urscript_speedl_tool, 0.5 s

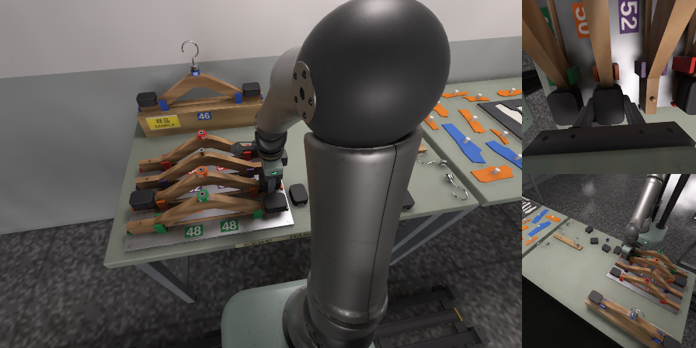R 26 564 416, 1 100 0, -16 0 99, 47. Base. Camera 626, 0 79 62, 100 0 0

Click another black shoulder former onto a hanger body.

speedl(in_tool([0.001, 0.002, 0.017, 0.00, 0.00, 0.00]), a=5)
rq_move(168)
set_base([0.000, 0.000, 0.000])
